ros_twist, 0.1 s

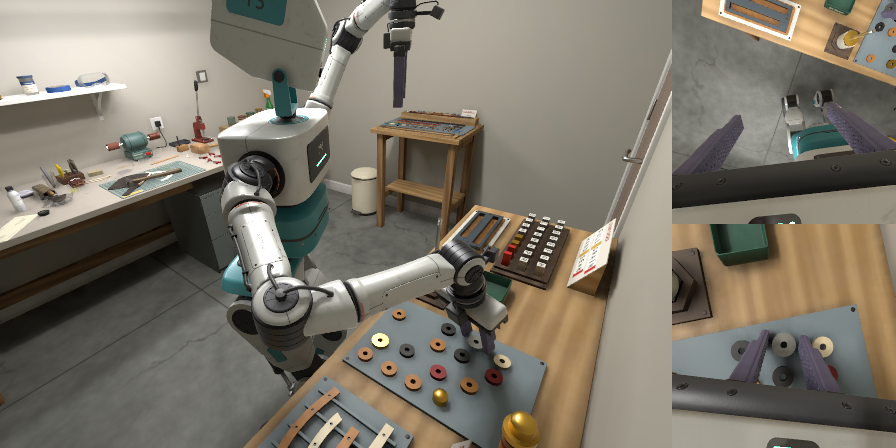R 542 -270 18, 27 26 -93, 69 -72 0, 46. L 337 160 439, 0 0 -100, 0 -100 0, 128. Base. Camera 389 -832 604, -22 85 -49, 97 22 -5

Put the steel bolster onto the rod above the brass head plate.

right_twist: {linear: {x: -0.002, y: 0.000, z: -0.005}, angular: {x: 0.00, y: 0.00, z: 0.00}}
right_gripper: {position: 0.006}
left_twist: {linear: {x: 0.000, y: 0.000, z: 0.000}, angular: {x: 0.00, y: 0.00, z: 0.00}}
left_gripper: {position: 0.128}
cmd_vel: {linear: {x: 0.000, y: 0.000}, angular: {z: 0.00}}
